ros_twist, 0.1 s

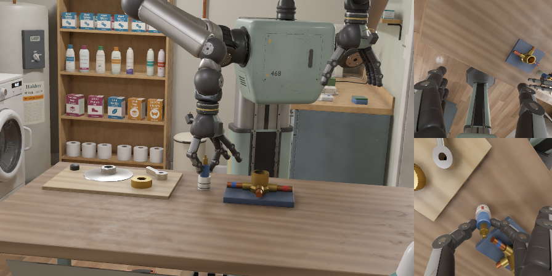R 441 -370 946, -1 0 -100, -40 91 0, 21, tips 0 -19 144, 23 100 131, 0 19 146, -23 102 129. L 517 0 1192, 0 0 -100, 0 -100 0, 126, tips 0 76 145, 23 -74 147, 0 -74 147, -23 -74 147. Base. Camera 1984 -813 1393, -94 27 -22, 27 96 4

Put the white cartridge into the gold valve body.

right_twist: {linear: {x: 0.000, y: 0.000, z: 0.000}, angular: {x: 0.00, y: 0.00, z: 0.00}}
right_gripper: {position: 0.003}
right_thumb: {thumb_x: 0.000, thumb_y: 0.079, thumb_z: -0.056}
right_index: {index_x: 0.000, index_y: -0.037, index_z: 0.026}
right_middle: {middle_x: 0.000, middle_y: -0.096, middle_z: -0.087}
right_ring: {ring_x: 0.000, ring_y: -0.031, ring_z: 0.021}
left_twist: {linear: {x: 0.000, y: 0.000, z: 0.000}, angular: {x: 0.00, y: 0.00, z: 0.00}}
left_gripper: {position: 0.126}
left_thumb: {thumb_x: 0.000, thumb_y: 0.000, thumb_z: 0.000}
left_index: {index_x: 0.000, index_y: 0.000, index_z: 0.000}
left_middle: {middle_x: 0.000, middle_y: 0.000, middle_z: 0.000}
left_ring: {ring_x: 0.000, ring_y: 0.000, ring_z: 0.000}
cmd_vel: {linear: {x: 0.000, y: 0.000}, angular: {z: 0.00}}
